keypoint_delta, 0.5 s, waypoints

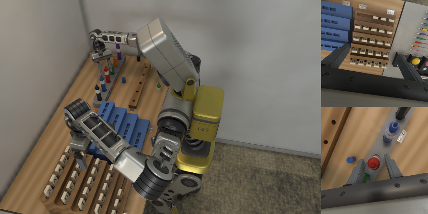R -317 1037 1217, 18 93 -33, -87 -1 -49, 46. L -238 798 513, 0 100 0, -26 0 -97, 110. Base. Camera 1159, 0 74 67, 100 0 0

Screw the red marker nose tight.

R517493462428518607504518545 L500500501 B500500500
